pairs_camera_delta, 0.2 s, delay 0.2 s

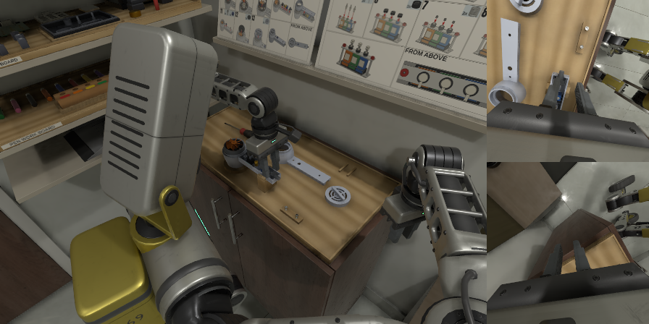R 341 157 610, 9 74 67, -96 25 -15, 22. L 78 21 802, 16 79 60, -74 50 -46, 30. Base. Camera 683, -9 -74 -67

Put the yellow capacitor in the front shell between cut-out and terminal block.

R: position x=+0 y=+0 z=+0 | L: position x=-10 y=+17 z=-23 rotation rx=+5.1 ry=-3.0 rz=+2.9
